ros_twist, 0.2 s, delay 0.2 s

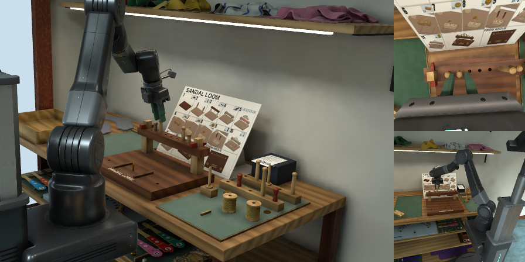R 585 318 190, 27 0 -96, -1 -100 0, 24. Base. Camera -524 -1056 626, 66 70 -26, 73 -68 5

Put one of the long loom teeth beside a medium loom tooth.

twist: {linear: {x: 0.052, y: -0.187, z: 0.065}, angular: {x: 0.00, y: 0.00, z: 0.00}}
gripper: {position: 0.030}
cmd_vel: {linear: {x: 0.000, y: 0.000}, angular: {z: 0.00}}
